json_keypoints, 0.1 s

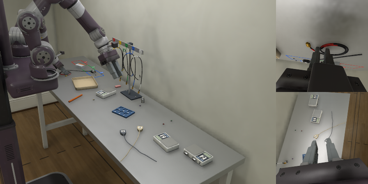R 358 -372 315, 19 -54 -82, -95 -33 0, 27. L 434 516 19, 58 -2 -82, 2 100 0, 16. Base. Camera -318 -1441 819, 54 72 -43, 81 -59 3
{"right": {"points": [335.1, -307.2, 413.0, 379.8, -364.6, 314.7, 335.3, -379.9, 314.8]}, "left": {"points": [364.5, 518.4, 117.5, 434.2, 534.2, 19.4, 433.3, 498.7, 19.5]}, "base": [0.0, 0.0, 0.000]}

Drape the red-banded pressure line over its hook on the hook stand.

{"right": {"points": [335.7, -308.6, 412.6, 380.3, -365.8, 314.1, 335.9, -381.2, 314.1]}, "left": {"points": [378.3, 502.8, 117.6, 444.0, 530.4, 19.5, 448.9, 495.2, 19.3]}, "base": [0.0, 0.1, 0.000]}
